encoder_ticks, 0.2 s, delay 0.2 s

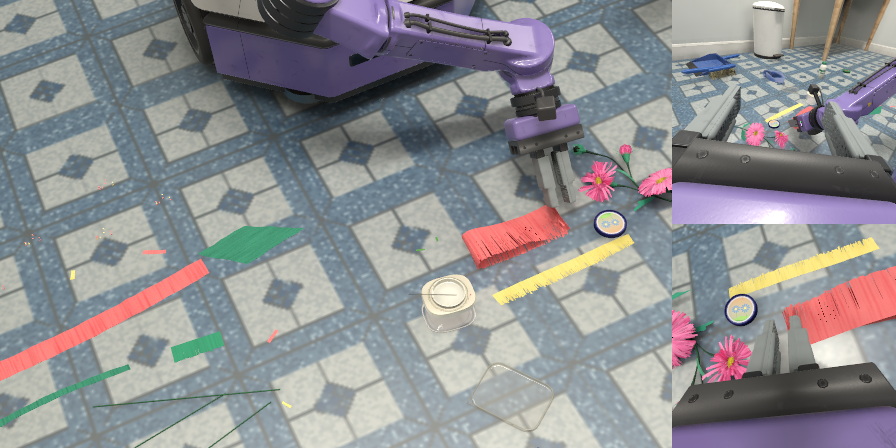R joints 64 -14 67 54 3 81 84, 559 111 32, 72 -10 -69, -14 -99 0, 15. L joints 106 126 49 127 1 -41 74, 403 337 280, 74 -67 -7, -68 -73 -9, 94. Torso joints 44. Camera 1320 -458 1244, -57 18 -80, 41 91 -9
2780,1886,2813,2664,2086,2967,3001,15,3259,3479,2600,3490,2061,1576,2888,94,44

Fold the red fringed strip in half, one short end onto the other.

2881,2045,2807,2914,2081,3037,3011,0,3259,3479,2600,3490,2061,1576,2888,94,44
